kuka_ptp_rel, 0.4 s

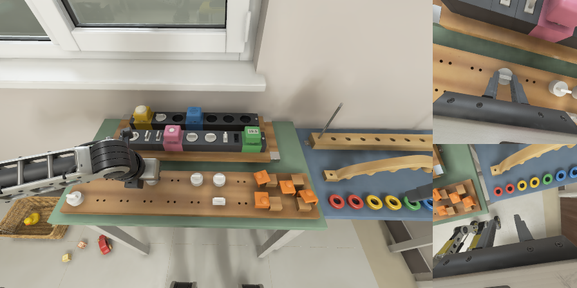R joints 82 110 -88 138 -97 76 -151, 268 -392 206, 17 0 -98, 0 -100 0, 40. L joints 43 56 -76 123 36 -76 71, 378 206 53, 34 1 -94, 2 -100 0, 25. Torso joints 455. Base. Head 2 52. Camera 116 2 541, 62 2 -78, 3 -100 0

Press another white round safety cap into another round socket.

R: PTP_REL {A1 -0.01, A2 -0.07, A3 -0.02, A4 -0.12, A5 0.02, A6 -0.02, A7 -0.05}
L: PTP_REL {A1 3.36, A2 -1.35, A3 2.19, A4 1.99, A5 4.09, A6 -5.01, A7 -0.27}
L: GRIP(0.0)
